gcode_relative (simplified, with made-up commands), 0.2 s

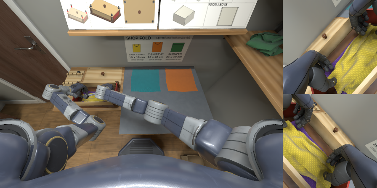R 482 255 51, 0 0 -100, 96 29 0, 24, tips 15 27 124, 21 66 125, 4 67 126, -13 68 122, -28 70 109. L 483 430 52, 0 -1 -100, -97 26 0, 25, tips 15 -27 125, 21 -67 126, 4 -67 125, -13 -68 122, -27 -69 110. Base. Head 0 60. Camera 100 2 724, 50 0 -87, 0 -100 0

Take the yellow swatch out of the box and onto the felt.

T1 G91 G1 X-0.3 Y-0.3 Z-7.5 A0.0 B0.0 C0.0 S24.7
T2 G91 G1 X-0.7 Y0.1 Z-7.1 A0.0 B0.0 C0.0 S25.1
